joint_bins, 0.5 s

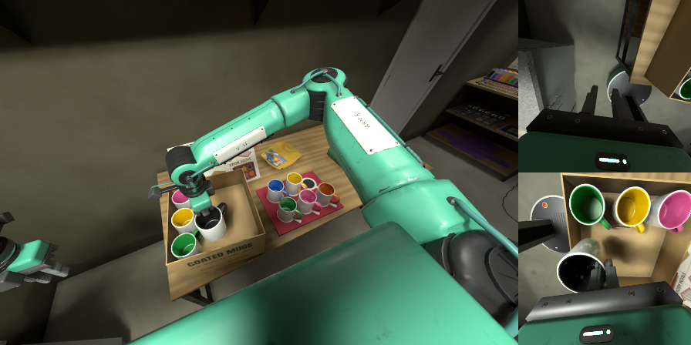R joints 97 15 -105 111 -90 75 -3, 451 29 305, 2 0 -100, 99 16 2, 6. L joints -48 99 36 129 87 -77 45, 407 406 310, 0 0 -100, 1 -100 0, 26. Torso joints 809. Base. Head -22 48. Camera 128 -26 798, 62 -25 -74, -37 -93 0

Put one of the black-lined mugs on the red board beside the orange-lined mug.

138 182 125 147 132 132 149 0 128 127 128 128 128 128 127 59 128 128 128 128 128 128
